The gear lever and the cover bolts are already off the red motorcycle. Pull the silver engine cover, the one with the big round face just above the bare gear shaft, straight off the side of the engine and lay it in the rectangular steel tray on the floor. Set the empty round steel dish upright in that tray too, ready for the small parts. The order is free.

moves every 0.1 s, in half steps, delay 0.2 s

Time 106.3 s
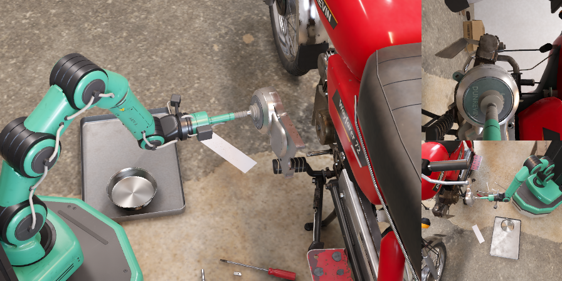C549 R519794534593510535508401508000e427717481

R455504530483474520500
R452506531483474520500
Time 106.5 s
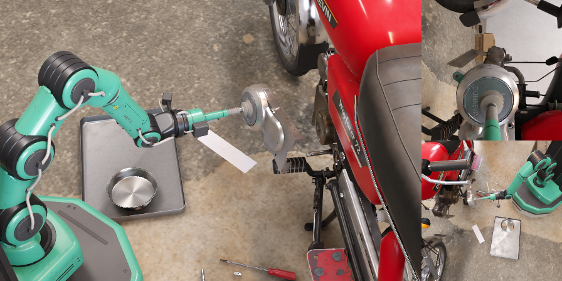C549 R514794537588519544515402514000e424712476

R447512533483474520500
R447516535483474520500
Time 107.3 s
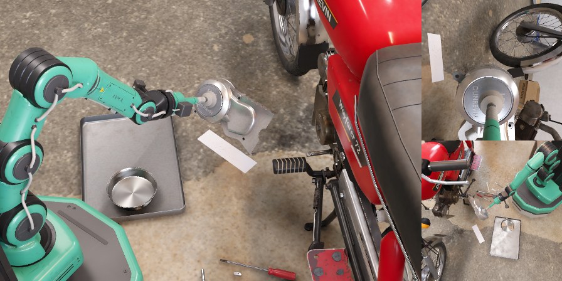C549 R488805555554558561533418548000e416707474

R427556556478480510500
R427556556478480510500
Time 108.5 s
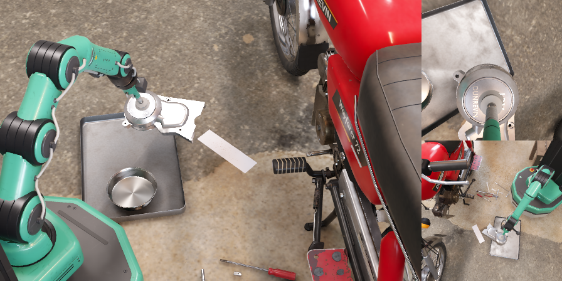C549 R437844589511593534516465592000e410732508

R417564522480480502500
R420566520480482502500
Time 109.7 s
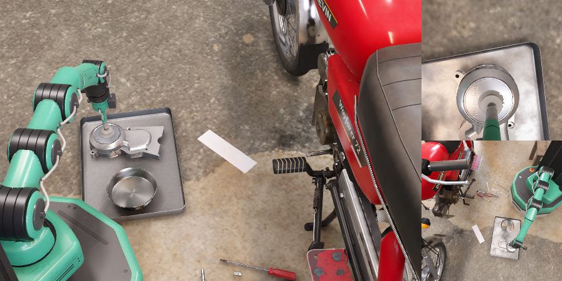C549 R409882596501600506495494600000e401775523

hold
hold
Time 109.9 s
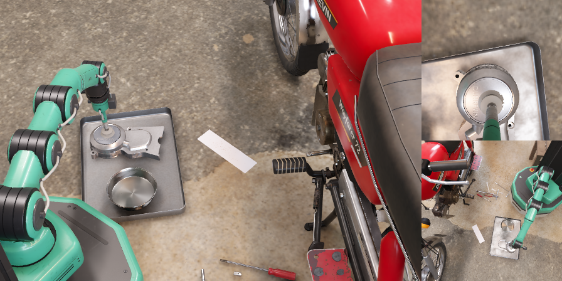C549 R409882596501600507495493600000e401776523

R501512498500500500530
hold
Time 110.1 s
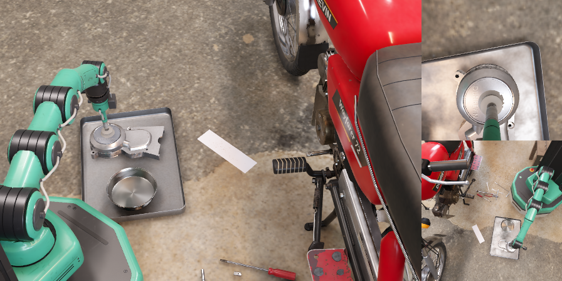C549 R409882596501600507495493600000e401776523

hold
hold
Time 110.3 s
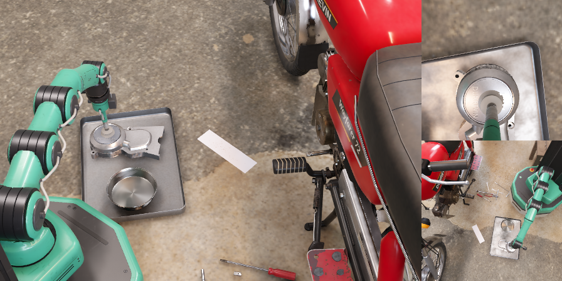C549 R409882597501600507495493600040e401776523

R499502496
hold
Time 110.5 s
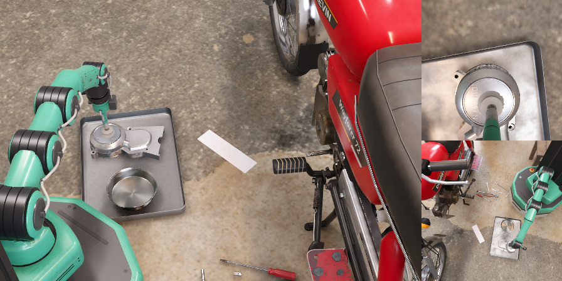C549 R409884597501600506495494600040e401777523

R499488497
R499468496
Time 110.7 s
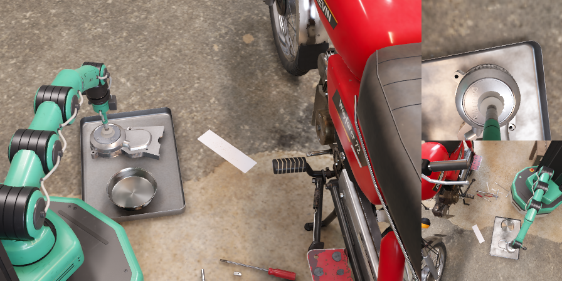C549 R409884596501600507495494600040e401776523

R500442494504500499500
R499420489511500499500
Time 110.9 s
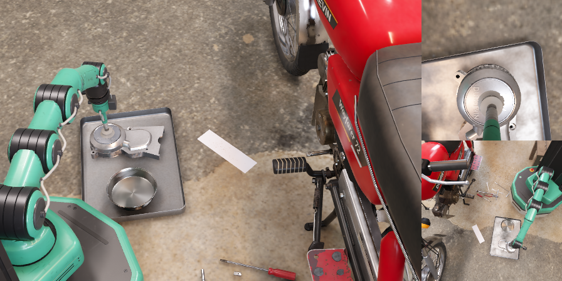C549 R409881596501600506495494600040e401773523

R498412480517500499500
R498416474524500497500
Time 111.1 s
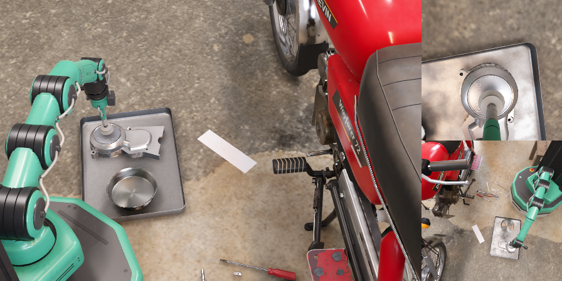C549 R409872595501599511495489599040e400760521

R497420470528500497500
R496420467530500497500
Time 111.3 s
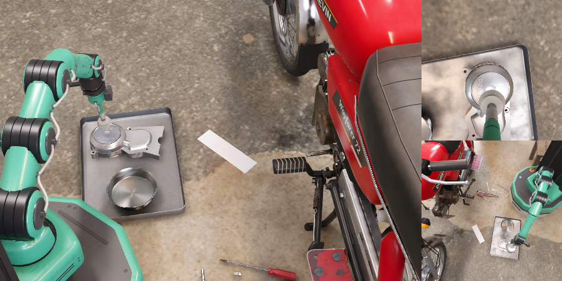C549 R409863592502598520495480598040e400746517

R495428469528500498500
R497442476521500499500
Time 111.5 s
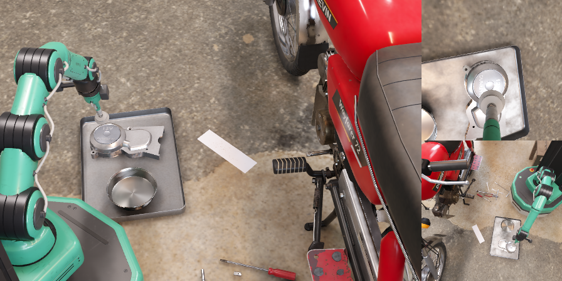C549 R408855589504595531494469595040e399734510

R499462483513500498500
R501482492
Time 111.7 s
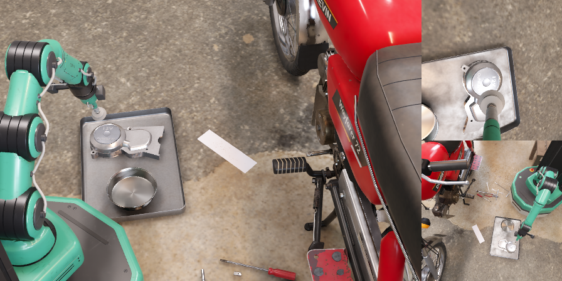C549 R408848586504592540494460592040e399727505

R499494497502500501500
R500498500
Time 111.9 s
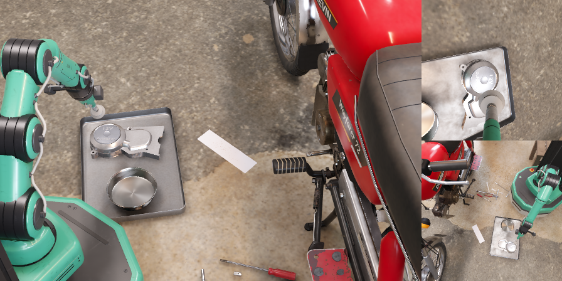C549 R408846585505591542494458591040e399725503

hold
hold
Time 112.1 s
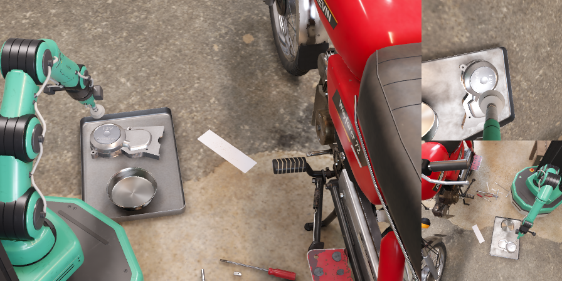C549 R408846585505590542494458590040e399724503

hold
hold
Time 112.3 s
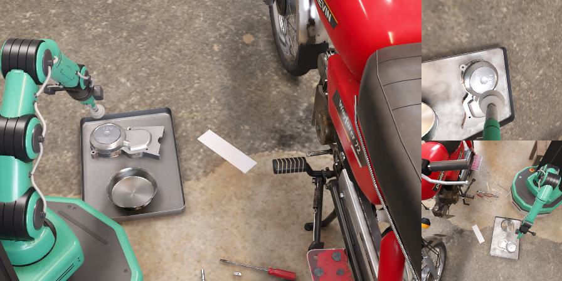C549 R408846585505590542494458591040e399724503

hold
hold
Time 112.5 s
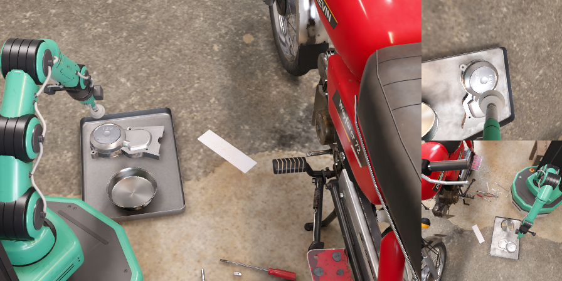C549 R408846585505590542494458591040e399724503

hold
hold
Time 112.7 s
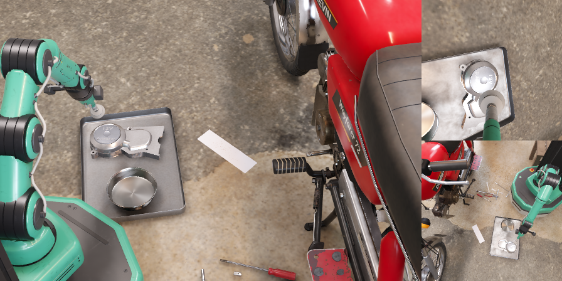C549 R408846585505590542494458591040e399724503

hold
hold
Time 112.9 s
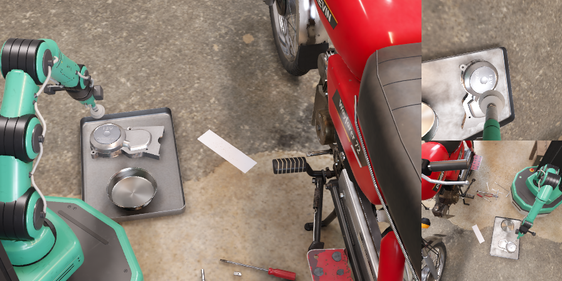C549 R408846585505590542494458591040e399724503

done
